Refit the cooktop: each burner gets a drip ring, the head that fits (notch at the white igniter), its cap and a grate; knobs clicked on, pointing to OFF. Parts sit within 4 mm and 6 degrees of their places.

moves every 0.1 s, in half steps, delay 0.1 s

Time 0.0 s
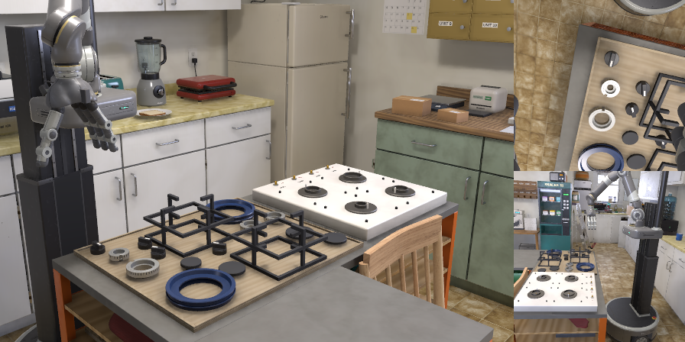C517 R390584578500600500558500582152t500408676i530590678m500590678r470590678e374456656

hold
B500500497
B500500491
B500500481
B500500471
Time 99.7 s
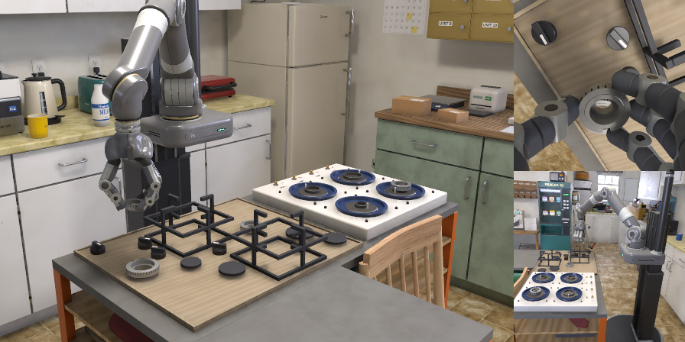C517 R431614580500600500596500529044t500470675i530520676m500537679r470519676e438499667

R600498543500494500500
R601504546503494499500
R599506545503494499500
R600506543500494500500
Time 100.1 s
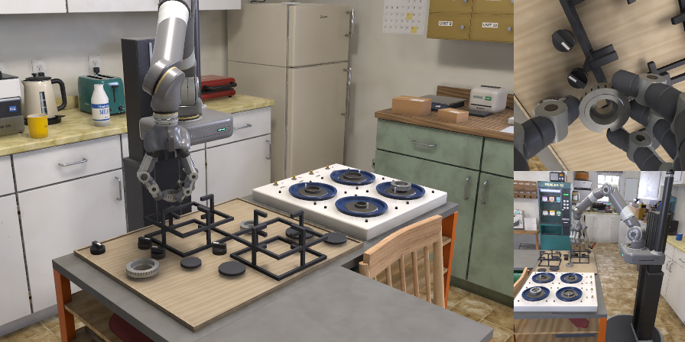C517 R450614588500600500594500533044t500470675i530520676m500537679r470519676e446494674

R599504545500494500500
R599504545500492500500
R600504543503492499500
R600504543501494498500
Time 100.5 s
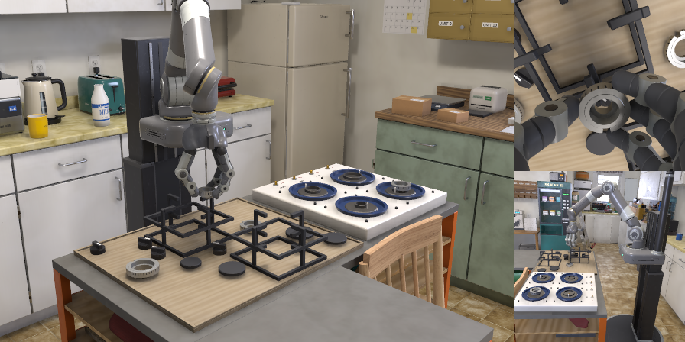C517 R472615598500600500592500538044t500470675i530520676m500537679r470519676e453493679

R600504543500494500500e541498522
R599504545500494500500e543500521
R601504546501494498500t500517495m500477494
R600506543501494498500
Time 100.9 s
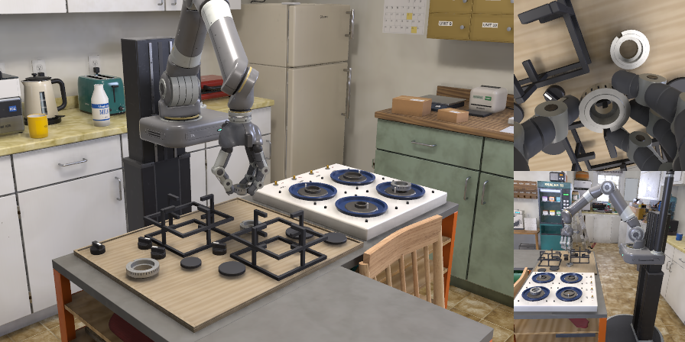C517 R494616607500600500591500542044t500470675i530520676m500537679r470519676e462493683

R598506542500494500500
R599504545500494500500
R599504545500494500500
R598504542498494499500
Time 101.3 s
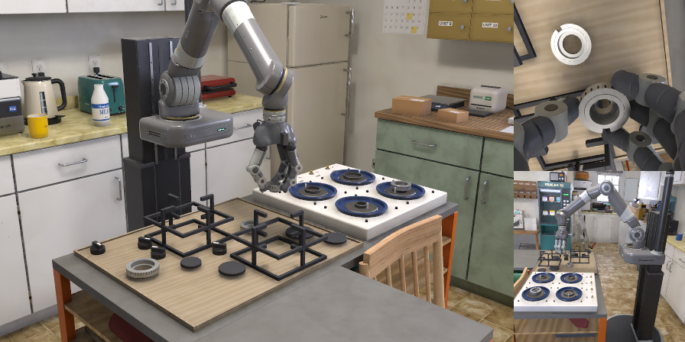C517 R519617618500600500588500547044t500470675i530520676m500537679r470519676e471495686

R599506545499494497500
R601506546501492498500
R599504545500492500500
R598504542500494500500
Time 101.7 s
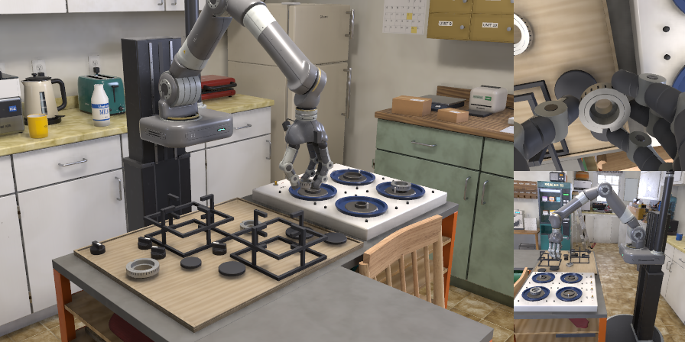C517 R541619628500600500586500551044t500470675i530520676m500537679r470519676e481499688

R599504545501494498500
R599506545499494497500
R598510542498494499500
R592520541500494500500
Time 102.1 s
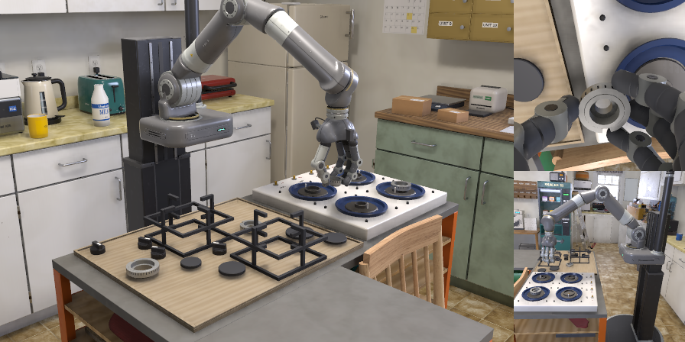C517 R561620636500600500584500555044t500470675i530520676m500537679r470519676e492507689

R581530536500494500500
R554534523
R528532512499498497500
R510518503
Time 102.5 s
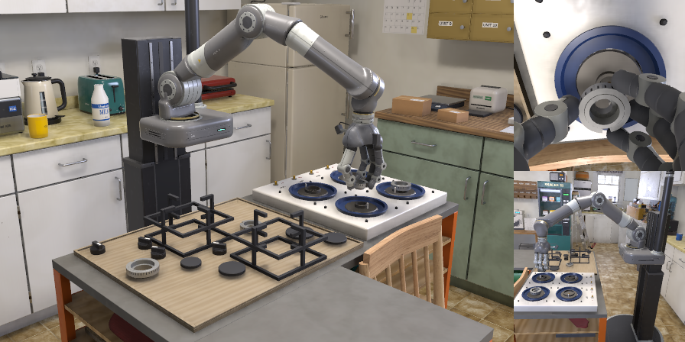C517 R576627642499600500582501557044t500470675i530520676m500537679r470519676e501516690

hold
hold
hold
R498516499502502497500e504504500
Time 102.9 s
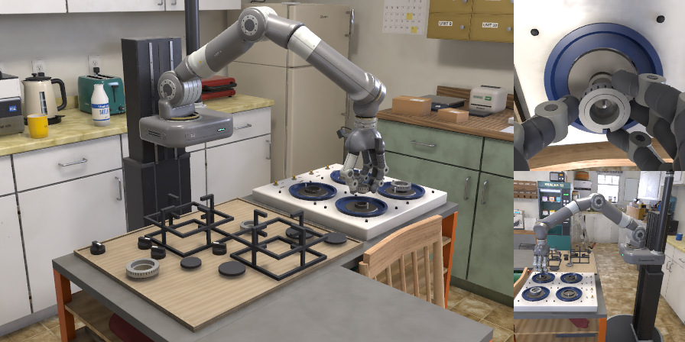C517 R576628643500600500582500558044t500470675i530520676m500537679r470519676e501516690

R498532499503502495500e503508495
R499536502
R498530499
R499520502
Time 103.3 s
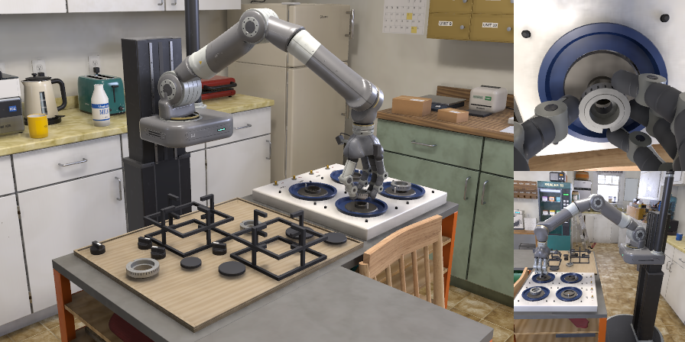C517 R576635643502600501582497557044t500470675i530520676m500537679r470519676e502518689

R500510500t500516496
R500504500
R500506500
R500510500
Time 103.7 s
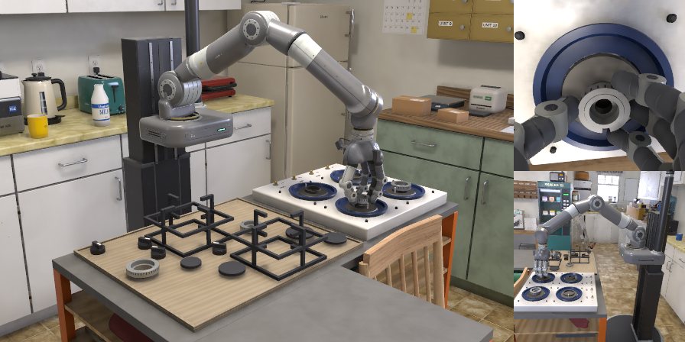C517 R576637643502600501582497557044t500470676i530519676m500537679r470519676e502519688

R500510500
R500506500
hold
hold
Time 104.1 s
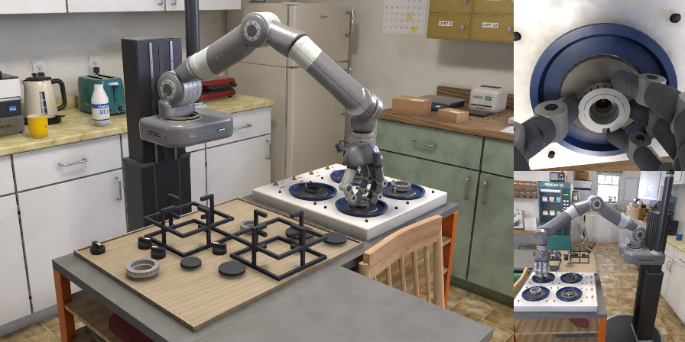C517 R576639643502600501582497557044t500470676i530519676m500537679r470519676e502520688

R500502500t500513496i500497499m500483496r500498499
Rt500504499i500499500m500494499r500499500
Rt500499500i500501500m500501500r500501500
Rt500498500i500502500m500502500r500502500
Rt500497500i500504500m500503500r500504500
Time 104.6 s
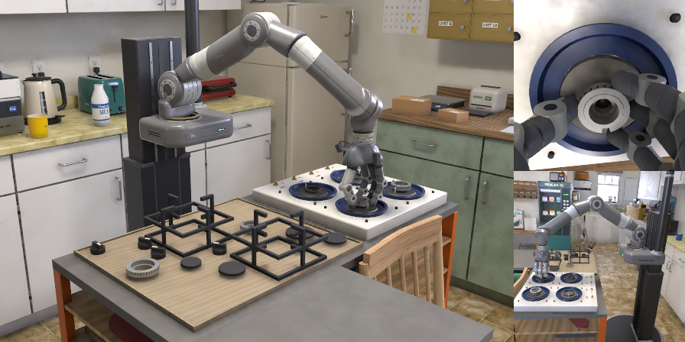C517 R576639643503600501582497557048t500468676i530520676m500539679r470520676e502520688

Rt500496500i500505500m500504500r500505500
Rt500489500i500515501m500510499r500520501
Ri500518501m500507499
Ri500514501m500501499r500513501
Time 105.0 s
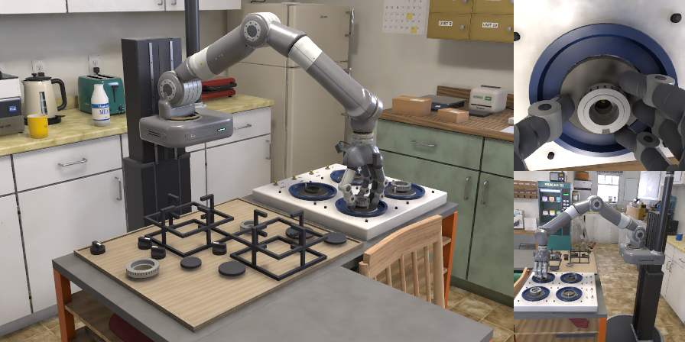C517 R576639643502600501582497557064t500460676i530534677m500547678r470536677e503520688

Rt500497500m500496500
R500498500t500496500i500506501m500498500r500505501
R500482500t500493500i500508501m500503500r500508501
R495466497i500507500r500507500
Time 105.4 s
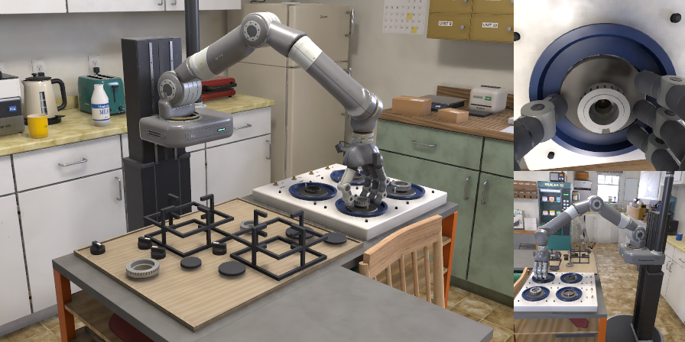C517 R576636643502600501582497557069t500453676i530545679m500546678r470545678e502519688

R475452492500492500500
R451450485500484500500
R427462478499480502500
R411478473501478503500
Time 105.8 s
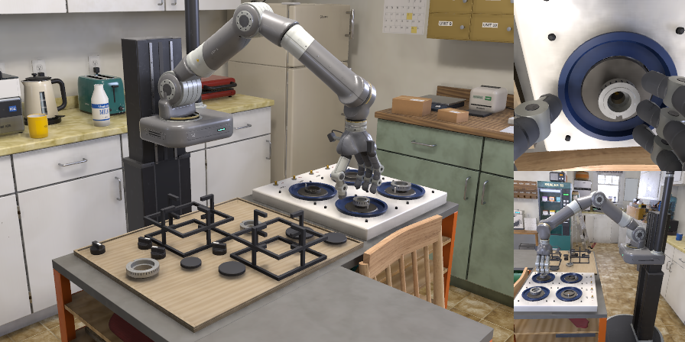C517 R564627639502600501575498567074t500451676i530548678m500548678r470548678e494510688

R406490470501478503500
R404496469499478502500
R403500471499478502500
R403502471502480501500
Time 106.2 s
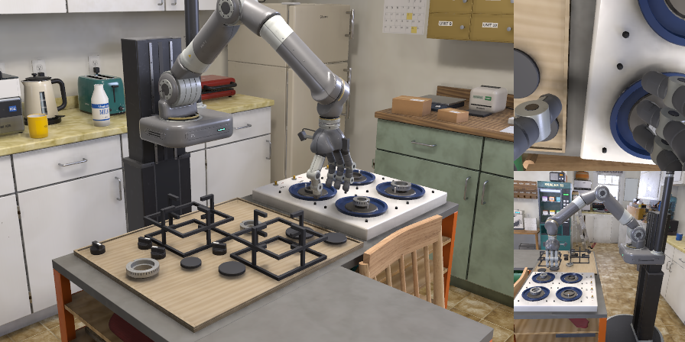C517 R543627633501600501562499578074t500451676i530548678m500548678r470548678e482502685

R403504471502480501500
R403506468499478502500
R403508471499478502500
R405510472499478502500
